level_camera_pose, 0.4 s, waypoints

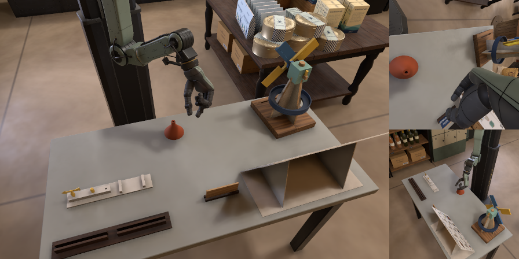R 1 689 721, -15 63 -76, 77 56 31, 8, tips 20 37 148, 21 76 150, 8 52 89, -13 48 79. Camera 876, 0 74 68, 100 0 0
R500672430485563424577556531008t500500500i500500500m500500500r500500500

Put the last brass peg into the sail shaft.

R468680408484579441594531517012t500497501i500502501m500500501r500500501
